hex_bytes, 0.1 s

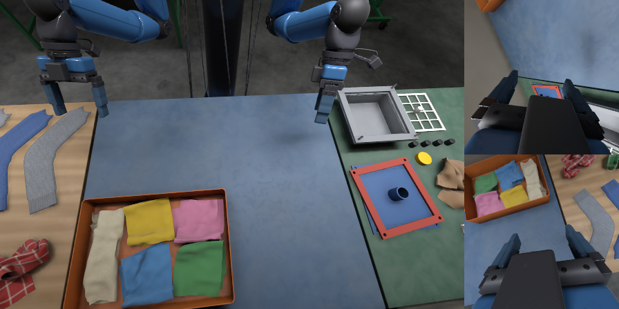R -351 459 303, -1 79 -61, -100 0 2, 94. L 270 467 327, 0 82 -58, 35 54 76, 94. Base. Camera 704, 5 92 39, 100 -6 0

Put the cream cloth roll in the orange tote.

done
